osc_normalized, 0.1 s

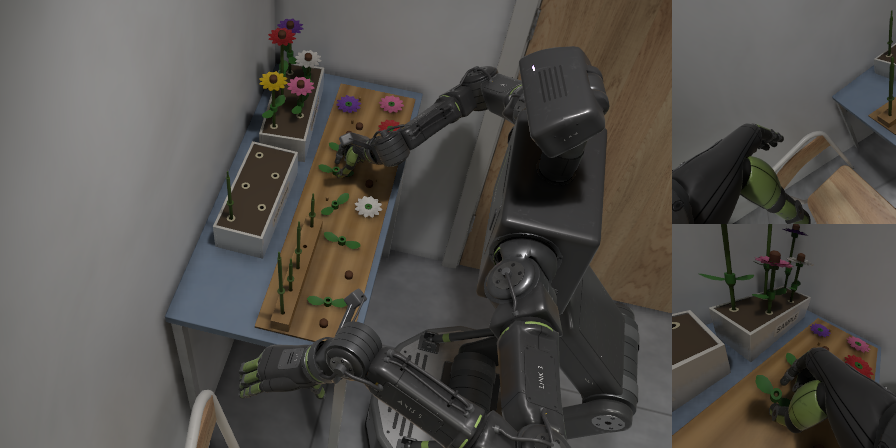R 457 -277 792, 39 15 -91, 36 -93 0, 17, tips 15 24 125, 15 69 126, 7 44 74, -10 41 66, -21 39 60. L 381 448 1071, 0 0 -100, -100 0 0, 96, tips 15 12 123, 21 -106 124, 4 -106 125, -13 -107 122, -28 -104 102. Base. Camera 221 992 2254, 11 -60 -80, -97 -25 5

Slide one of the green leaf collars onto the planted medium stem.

[0.007, 0.002, -0.012, 0.000, 0.000, 0.000, 0.84, 0.000, 0.000, 0.000, 0.000, 0.000, 0.000, 0.000, 0.000, 0.000, 0.000, 0.000, 0.000, 0.000, 0.000, 0.000, 0.000, 0.000, 0.000, 0.000, 0.000, 0.000, -1.00, 0.000, 0.000, 0.000, 0.000, 0.000, 0.000, 0.000, 0.000, 0.000, 0.000, 0.000, 0.000, 0.000, 0.000, 0.000, 0.000, 0.000, 0.000]
